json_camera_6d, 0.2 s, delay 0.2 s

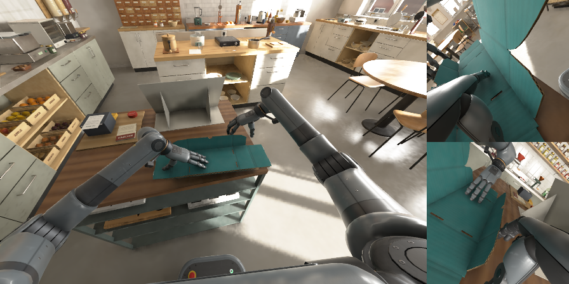R 140 -39 730, -10 69 71, -100 -6 -7, 96, tips 17 -13 122, 28 97 125, 6 107 124, -18 107 121. L -140 122 658, -7 67 74, -99 4 -13, 96, tips 18 35 109, 33 -143 96, 6 -156 97, -22 -146 95. Base. Camera 1415, 0 -69 -72
{"right": {"position": [0.140, -0.039, 0.730], "rotation": [0.005, 0.717, -0.697, -0.995, -0.064, -0.073], "gripper": 0.096, "thumb": [0.017, -0.013, 0.122], "index": [0.028, 0.097, 0.125], "middle": [0.006, 0.107, 0.124], "ring": [-0.018, 0.107, 0.121]}, "left": {"position": [-0.140, 0.122, 0.658], "rotation": [0.122, 0.738, -0.663, -0.990, 0.043, -0.134], "gripper": 0.096, "thumb": [0.018, 0.035, 0.109], "index": [0.033, -0.143, 0.096], "middle": [0.006, -0.156, 0.097], "ring": [-0.022, -0.146, 0.095]}, "base": [0.000, 0.000, 0.000]}

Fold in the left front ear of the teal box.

{"right": {"position": [0.182, -0.054, 0.752], "rotation": [0.008, 0.716, -0.698, -1.000, -0.004, -0.015], "gripper": 0.096, "thumb": [0.017, -0.012, 0.122], "index": [0.029, 0.105, 0.123], "middle": [0.006, 0.107, 0.124], "ring": [-0.018, 0.107, 0.121]}, "left": {"position": [-0.142, 0.137, 0.669], "rotation": [0.125, 0.724, -0.679, -0.990, 0.049, -0.130], "gripper": 0.096, "thumb": [0.022, 0.027, 0.116], "index": [0.033, -0.141, 0.099], "middle": [0.006, -0.148, 0.107], "ring": [-0.022, -0.147, 0.094]}, "base": [0.000, 0.000, 0.001]}
